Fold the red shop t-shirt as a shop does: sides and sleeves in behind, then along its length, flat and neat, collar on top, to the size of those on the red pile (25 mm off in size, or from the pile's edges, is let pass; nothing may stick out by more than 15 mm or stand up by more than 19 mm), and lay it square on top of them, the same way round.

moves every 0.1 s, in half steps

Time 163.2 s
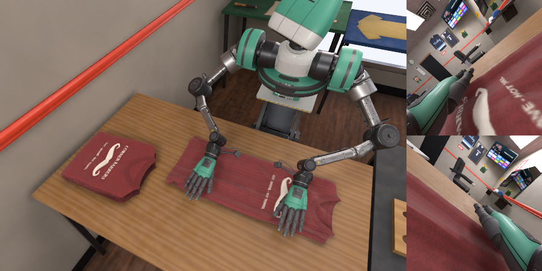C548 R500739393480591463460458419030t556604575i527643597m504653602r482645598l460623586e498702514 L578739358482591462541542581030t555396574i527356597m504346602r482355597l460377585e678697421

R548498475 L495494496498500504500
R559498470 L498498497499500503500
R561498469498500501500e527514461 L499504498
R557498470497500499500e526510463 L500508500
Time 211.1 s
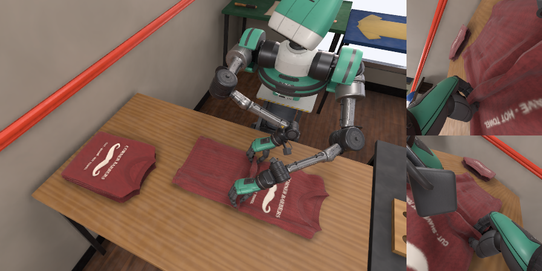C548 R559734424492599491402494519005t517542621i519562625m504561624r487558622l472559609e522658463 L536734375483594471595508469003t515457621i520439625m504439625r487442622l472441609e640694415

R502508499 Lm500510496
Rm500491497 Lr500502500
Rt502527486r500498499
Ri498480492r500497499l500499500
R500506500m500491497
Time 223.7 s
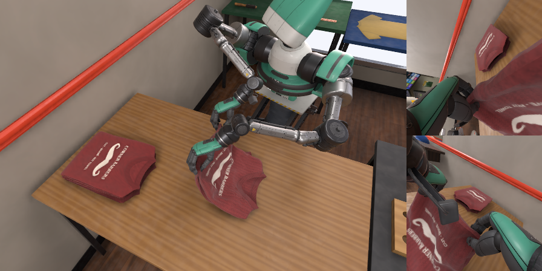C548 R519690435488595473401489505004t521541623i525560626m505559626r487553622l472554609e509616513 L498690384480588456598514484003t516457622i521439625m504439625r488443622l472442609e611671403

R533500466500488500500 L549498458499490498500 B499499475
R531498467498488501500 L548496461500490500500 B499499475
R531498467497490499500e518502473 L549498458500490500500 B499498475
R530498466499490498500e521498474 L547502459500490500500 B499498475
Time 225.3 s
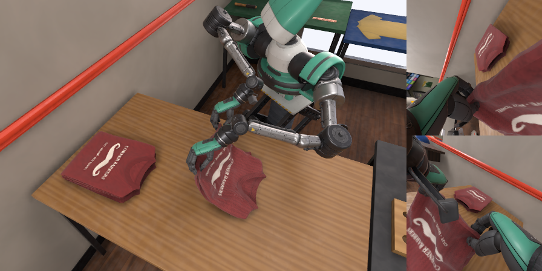C548 R519690435488595473401489505004t521541623i525560626m505559626r487553622l472554609e519621521 L497690385481588456598513484003t516457622i521439625m504439625r488443622l472442609e611670395

R515500483 L524498479500494500500 B499499487
R514498486498496501500e511498488 L522496483500496500500 B499499488
R514498488498496501500e511496491 L519498485500496500500 B500499490
R511498491500496500500 L517500486 B500499492
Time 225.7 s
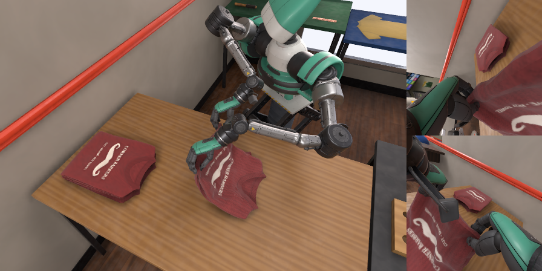C548 R519690436487595472401488505004t521541623i525560626m505559626r487553622l472554609e521621522 L497690385480588456598514483003t516457622i521439625m504439625r488443622l472442609e611670395

R506500491 L511502488500498500500 B500500493
R506500491500498500500 L509500492500498500500 B500500495
R507498496 L508498494 B500500496
R505498497500498500500 L505498497500498500500
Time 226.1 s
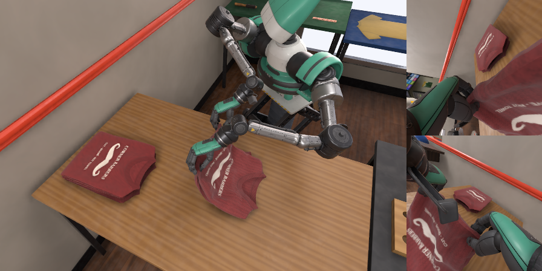C548 R519690435488595473401489505004t521541623i525560626m505559626r487553622l472554609e522621522 L497690385480588457598513483003t516457622i521439625m504439625r488443622l472442609e611670395

hold
L500498500
hold
hold
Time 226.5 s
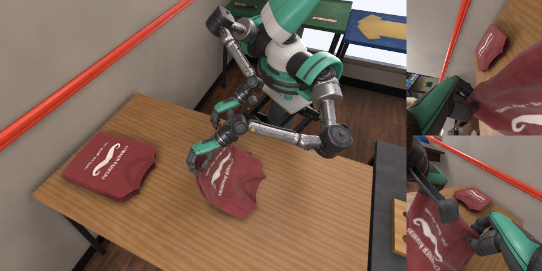C548 R519690435488595473401489505004t521541623i525560626m505559626r487553622l472554609e522621522 L497690385481588456598513484003t516457622i521439625m504439625r488443622l472442609e611670395

hold
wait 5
R497498495 L497498495
R492498488e492516496 L492498488
R487498484e488524493 L487498484500498500500
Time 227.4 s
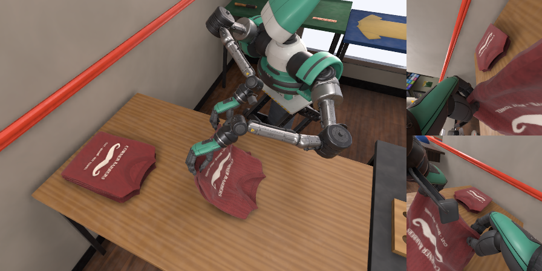C548 R518690434488595473401489505004t521541623i525560626m505559626r487553622l472554609e521622522 L496690384480588456598513483003t516457622i521439625m504439625r488443622l472442609e610670395

R485498481498498501500e487526494 L486498483
R484498479e493520493 L485498481498498501500
R483498478e496518493 L486498478499498503500
R482498476e492530488 L485496477499498503500
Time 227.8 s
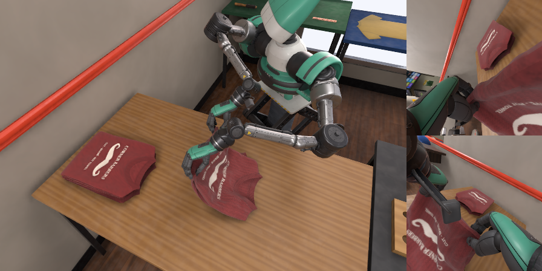C548 R515690430488595472401488504004t521541623i525560626m505559626r487553622l472554609e520627520 L493690379481588456598514485003t516457622i521439625m504439625r488443622l472442609e607670395

R481496474498500501500e489536491 L483496475499498503500
R481496474e492534488 L481494474498498501500
R478498474e492538488 L480498473498496501500
R480496473498498501500e494536487 L480494473e489500505
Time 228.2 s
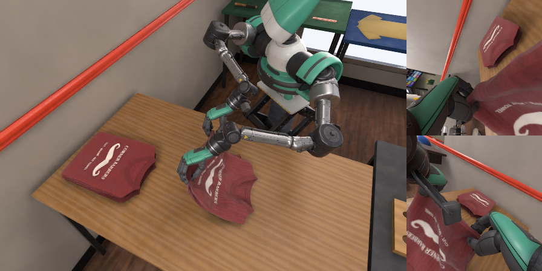C548 R511689424487595472401488504004t521541623i525560626m505559626r487553622l472554609e518634517 L489689374481587455598515487003t515457622i521439625m504439625r488443622l472442609e603670396

R480500473498498501500e497538488 L481500474e476500507
R478496471e500534486 L480494473498498501500e477496508
R478496471496500501500e503534483 L480496473499496503500l501501500
R480500473e504534485 L481498472
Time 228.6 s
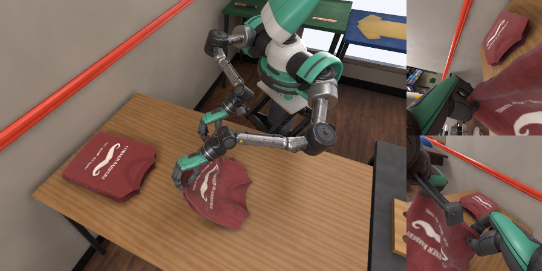C548 R506688418488595471401488503004t521541623i525560626m505559626r487553622l472554609e518642514 L485689368481587454598516489003t515457622i521439625m504439625r488443622l472442609e598669398

R478498474e508530483 L481496472498498501500
R481498474498498501500e509530482 L481496474498498501500
R481498474 L481496474
R482498476 L482496476499498503500
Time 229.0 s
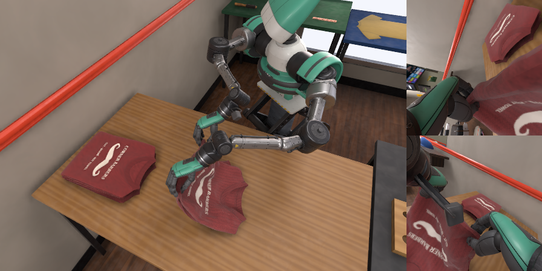C548 R502688412488594470401488503004t521541623i525560626m505559626r487553622l472554609e520648510 L481688362481587454598516490003t515457622i521439625m504439625r488443622l473443609e593668400

R483496478 L484496479499496503500
R484496479498498501500 L487496480
R485496481 L488496482
R489498483 L489498483498498501500
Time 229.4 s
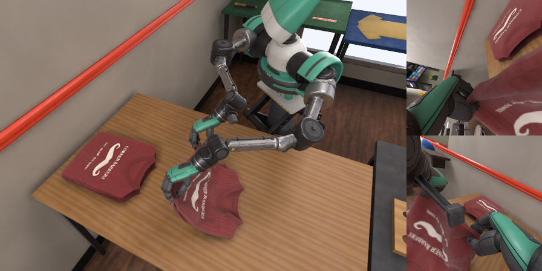C548 R498688407488594469401488502004t521541623i525560626m505559626r487553622l472554609e524649507 L478688357481586454598517492003t515457622i521439625m504439625r488443622l473443609e588667402

R491498487498500501500 L490498488
R494498492 L494498492
R497498499498500501500
hold
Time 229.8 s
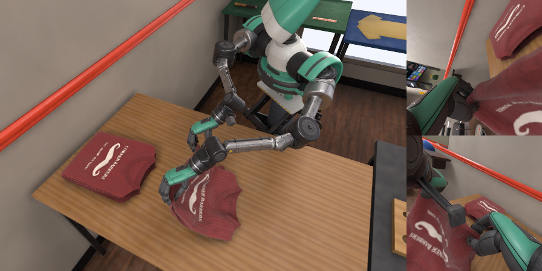C548 R497688405487594468401487502004t521541623i525560626m505559626r487553622l472554609e526649506 L477688355481586453598518492003t515457622i521439625m504439625r488443622l473443609e586666403

Lr500502499
hold
hold
R502498499
hold
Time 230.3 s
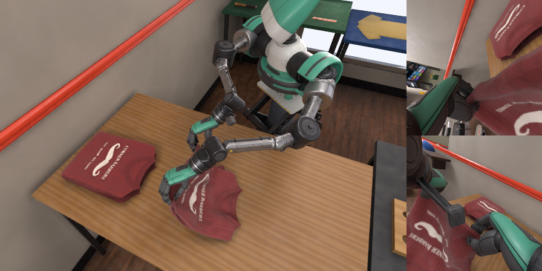C548 R497688405487594468401487502004t521541623i525560626m505559626r487553622l472554609e526649506 L477688355481586453598518492003t515457622i521439625m504439625r487443622l473443609e586666403

R502498499 Li499519493
hold
Lt504473486m500511496
Lr500502500
hold
Lt505472485i501520492r500503500l500501500
hold
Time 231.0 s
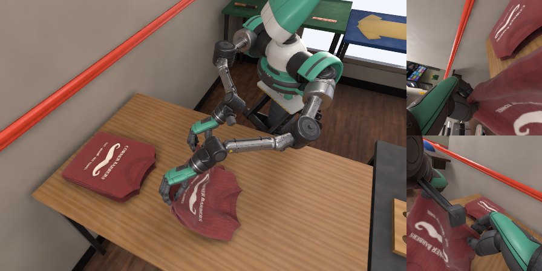C548 R497688405487594468401487502004t521541623i525560626m505559626r487553622l472554609e526649506 L477688355481586453598518492003t515457622i521440625m503440625r487444623l473443609e586666403

Lm501511495 B502497500
B507490500
B514480500
B520470500
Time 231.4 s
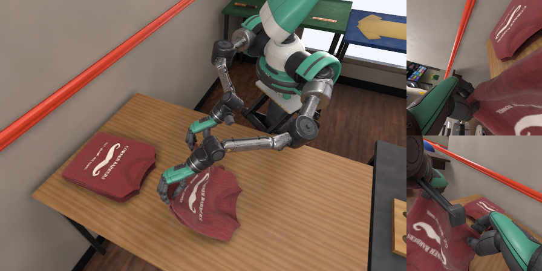C548 R494687407487594468401487502004t521541623i525560626m505559626r487553622l472554609e522649508 L474687357480586453598518492003t516458622i524440625m503440625r487444623l473444609e582666405

B525462500
B530456500
B533452500
B534449501
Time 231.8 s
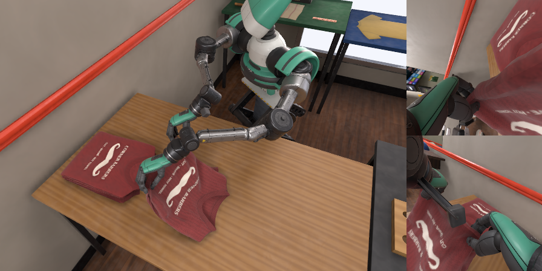C548 R474687417487594468401487502004t521541623i525560626m505559626r487553622l472554609e503649518 L454687367481586453598518492003t516458622i524440625m503440625r487444623l473444609e563666415

B534449501
B534450500
B532453500
B528459500
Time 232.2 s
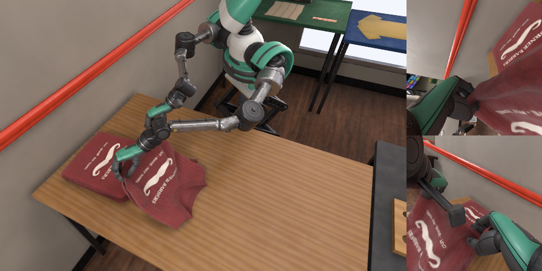C548 R451688429487594468401487502004t521541623i525560626m505559626r487553622l472554609e481649530 L431688379481586453598517492003t516458622i524440625m503440625r487444623l473444609e541666427

B523466500
B517474500
B511483501
hold
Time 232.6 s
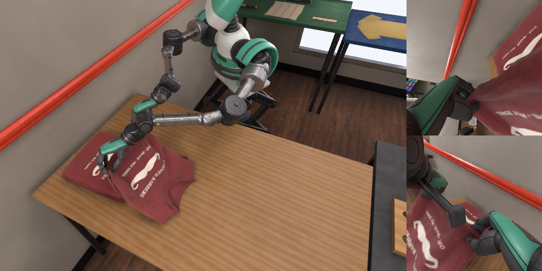C548 R439688436488594468401488502004t521541623i525560626m505559626r487553622l472554609e468649536 L419688386481586453598517493003t516458622i524440625m503440625r487444623l473444609e529666433

hold
hold
hold
hold
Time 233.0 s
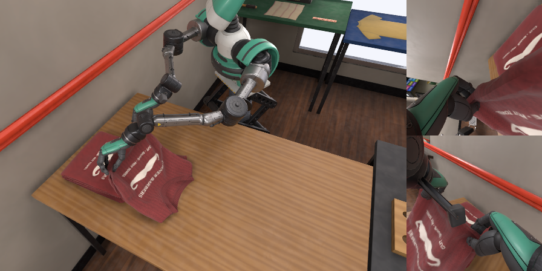C548 R440687435487594468401487501004t521541623i525560626m505559626r487553622l472554609e468649536 L420687385481586453598518493003t516458622i524440625m503440625r487444623l473444609e529666433

hold
hold
hold
hold
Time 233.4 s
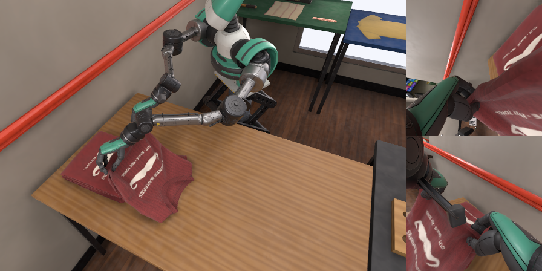C548 R439688436487594468401487502004t521541623i525560626m505559626r487553622l472554609e468649536 L419688386481586453598518493003t516458622i524440625m503440625r487444623l473444609e529666433

hold
B500499500
B504495500
B510488500
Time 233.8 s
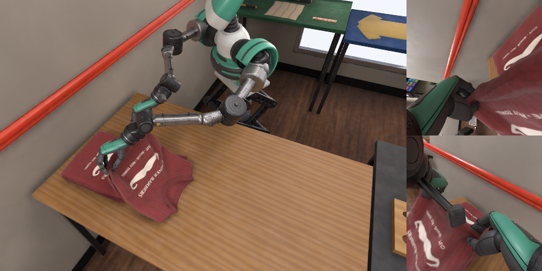C548 R439687436487594468401487502004t521541623i525560626m505559626r487553622l472554609e467649537 L419687386481586453598518493003t516458622i524440625m503440625r487444623l473444609e528666434

B517479500
B523471500
B528464500
B532459501
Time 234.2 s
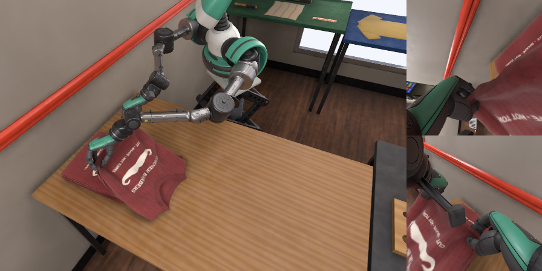C548 R426688441487594468401487502004t521541623i525560626m505559626r487553622l472554609e454649542 L406688391481586453598518493003t516458622i524440625m503440625r487444623l473444609e515666439

B534457501
B534457501
B532459500
B530462500
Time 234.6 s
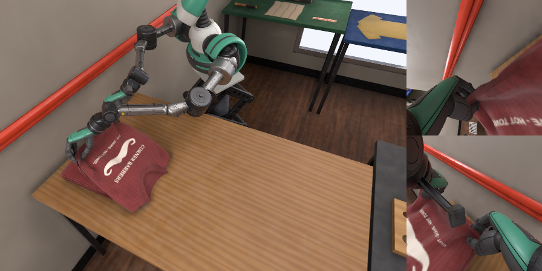C548 R405688450488594468401487501004t521541623i525560626m505559626r487553622l472554609e433649551 L385688400481586453598517493003t516458622i524440625m503440625r487444623l473444609e494666449

B526467500
B520474500
B513483500
B506492500
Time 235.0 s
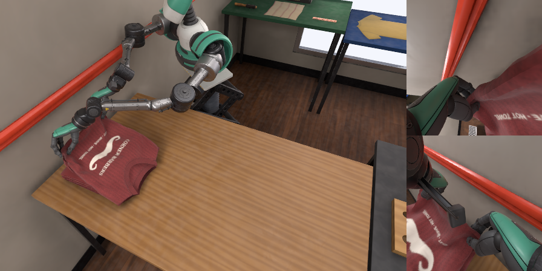C548 R391688457488594468401488501004t521541623i525560626m505559626r487553622l472554609e420649557 L371688407482586453598517493003t516458622i524440625m503440625r487444623l473444609e481666454

hold
hold
hold
hold
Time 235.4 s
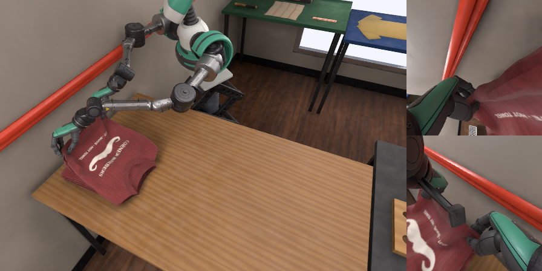C548 R392687456487594468401487501004t521541623i525560626m505559626r487553622l472554609e420649557 L372687406481586453598518493003t516458622i524440625m503440625r487444623l473444609e481666454

hold
hold
hold
hold
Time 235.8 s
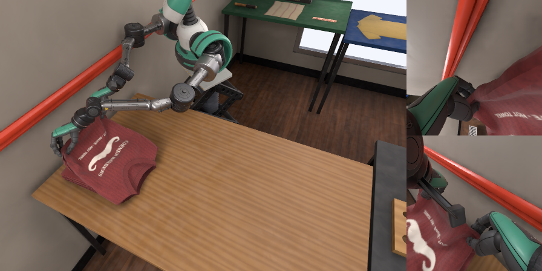C548 R391688457487594468401487501004t521541623i525560626m505559626r487553622l472554609e420649557 L371688407481586453598518493003t516458622i524440625m503440625r487444623l473444609e480666455

hold
hold
hold
hold
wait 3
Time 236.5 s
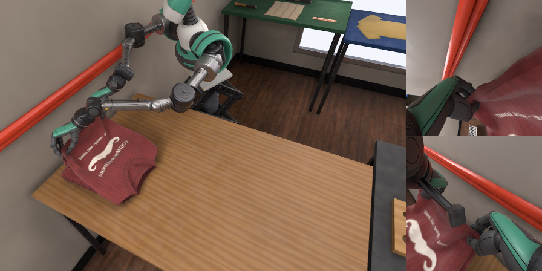C548 R391688456487594468401487501004t521541623i525560626m505559626r487553622l472554609e420649557 L371688406481586453598518493003t516458622i524440625m503440625r487444623l473444609e480666455

hold
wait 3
R497506502502500499500 L497506502
R493512504503500498500 L492514506
R489520505503502498500 L488520508
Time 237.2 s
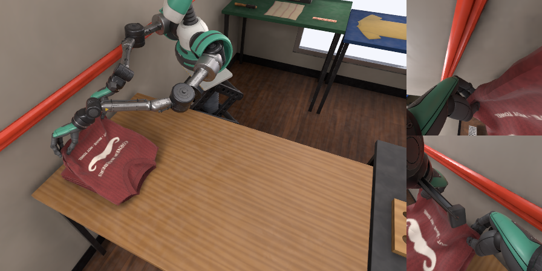C548 R391689457488594469401488501004t521541623i525560626m505559626r487553622l472554609e420650557 L370689407481586453598518493003t516458622i524440625m503440625r487444623l473444609e480667455

R487522506506502498500 L487522506498498501500
R487526506506502498500 L486526507
R486526504505502497500 L484528508499498503500
R486528504507502496500 L484528508
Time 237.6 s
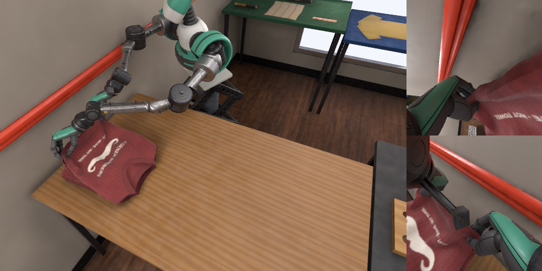C548 R388694458489596473401490503004t521541623i525560626m505559626r487553622l472554609e421653556 L367694408481586452598518494003t516458622i524440625m503440625r487444623l473444609e478669457

R486526507508502497500 L484528508
R487524506506502498500 L487526509500498500500
R487524506505500497500 L488524508498498501500
R489520505505500497500 L488522508
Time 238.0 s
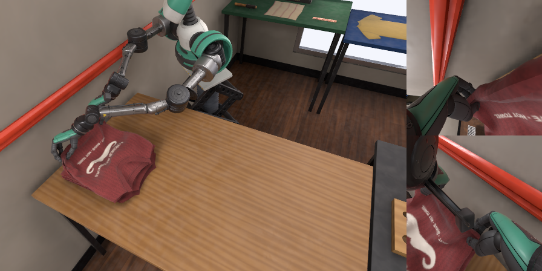C548 R385700459491597478400492503004t521541623i525560626m505559626r487553622l472554609e423656555 L364700410481585452598519495003t516458622i524440625m503440625r487444623l473444609e475671459

R492516506 L490518507
R497508502503502501500
R498502501 L498502501501498502500
R500498500500500500500 L500498500
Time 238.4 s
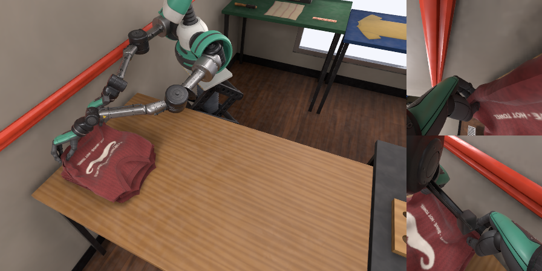C548 R383702460492598480400492504004t521541623i525560626m505559626r487553622l472554609e424657554 L363703410481585451598520495003t516458622i524440625m503440625r487444623l473444609e474672460

R501500502 L500498500500500500500
hold
hold
R500498500
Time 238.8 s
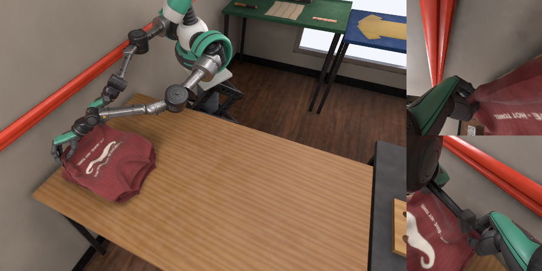C548 R383702460492598480400493504004t521541623i525560626m505559626r487553622l472554609e423657554 L363703410481585451598519495003t516458622i524440625m503440625r487444623l473444609e474672460

hold
hold
L501496502
hold
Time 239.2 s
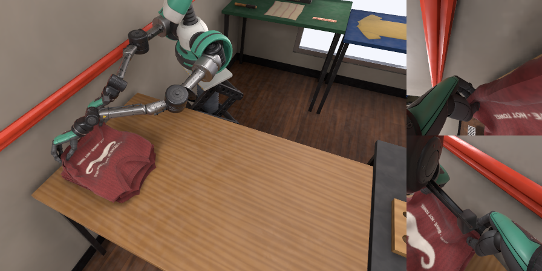C548 R383702460492598480400493504004t521541623i525560626m505559626r487553622l472554609e424657554 L363702410481585451598519495003t516458622i524440625m503440625r487444623l473444609e474672460

hold
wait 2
R506494498 L506494498
R511486498498500501500 L512486497
R517480496497498502500 L517482496
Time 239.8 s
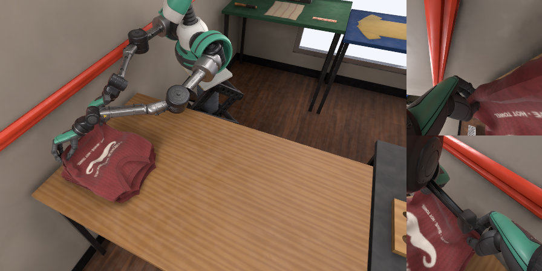C548 R385701459491597479400492504004t521541623i525560626m505559626r487553622l472554609e424656554 L364701410481585451598520495003t516458622i524440625m503440625r487444623l473444609e475672459

R518480498495498503500 L517480496
R519478497494498502500 L518478495
R519476497494498502500 L520474494
R523474495494498502500 L523472495
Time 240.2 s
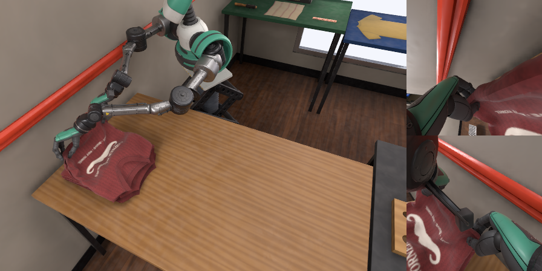C548 R389696458490596475400490502004t521541623i525560626m505559626r487553622l472554609e421654555 L368696409481585451598519495003t516458622i524440625m503440625r487444623l473444609e479671456

R526472495495500503500 L524472493
R526472495495500503500e501480502 L524472493500502500500
R527470494495498503500 L524470493
R526470495494498502500 L526468492
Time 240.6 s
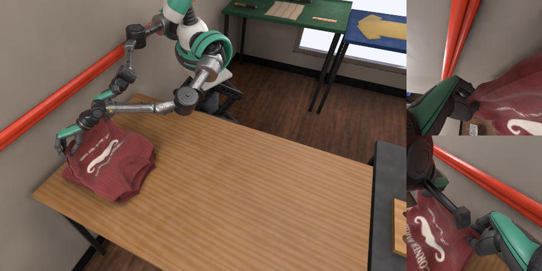C548 R394690457488595471401488502004t521541623i525560626m505559626r487553622l472554609e421651556 L373690407480585451598520494003t516458622i524440625m503440625r487444623l473444609e484670453

R527468494492498503500 L527468494
R526470495492498503500 L529468493501500497500
R527468494493498504500 L526468492
R527468494495498503500 L526468492
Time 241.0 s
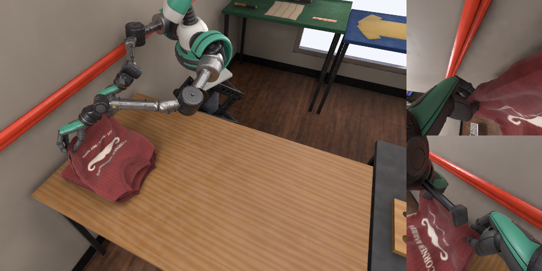C548 R400684456486593466401486502004t521541623i525560626m505559626r487553622l472554609e421648556 L379684406481585451598519494003t516458622i524440625m503440625r487444623l473444609e488668451

R529470493494498502500 L527470494e524486489
R527470494492498503500 L527470494500502500500
R527470494493498504500 L526470492
R526470495495498503500 L524470493
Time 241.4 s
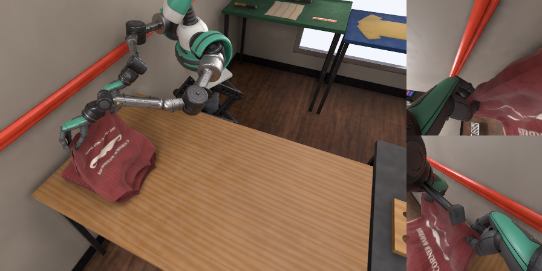C548 R405678454484591462401484501004t521541623i525560626m505559626r487553622l472554609e422646556 L384678404481585452598519493003t516458622i524440625m503440625r487444623l473444609e493665449

R526472495495498503500 L524472493
R523474495494498502500 L523474495
R521476496494498502500e506484498 L522476493499500498500
R521478496495498503500 L518476495
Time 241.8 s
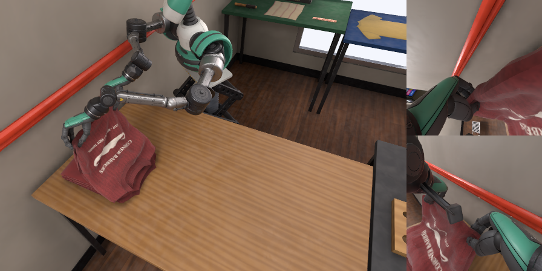C548 R410672453483589458402482501004t521541623i525560626m505559626r487553622l472554609e424643556 L389673403481585451598518493003t516458622i524440625m503440625r487444623l473444609e496664448

R519478497495498503500 L518478498
R517482496 L517482496
R512484497497500502500 L514484496
R509490499 L508490497
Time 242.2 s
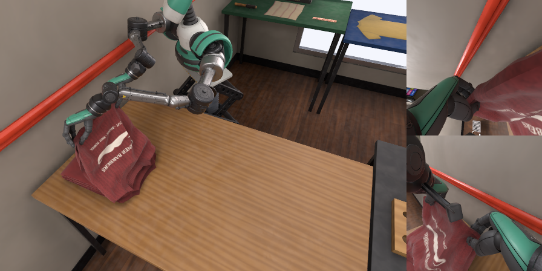C548 R413669452482588456402480501004t521541623i525560626m505559626r487553622l472554609e425641555 L392669402481585451598518493003t516458622i524440625m503440625r487444623l473444609e498662447

hold
hold
hold
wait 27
B499501500
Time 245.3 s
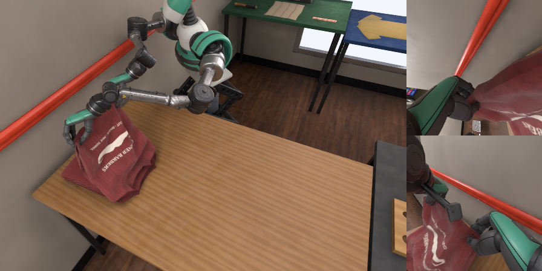C548 R413669452482588456402480501004t521541623i525560626m505559626r487553622l472554609e425641555 L392669402481585451598518493003t516458622i524440625m503440625r487444623l473444609e498662447

B495506500
B488515500
B481524500
B477529500
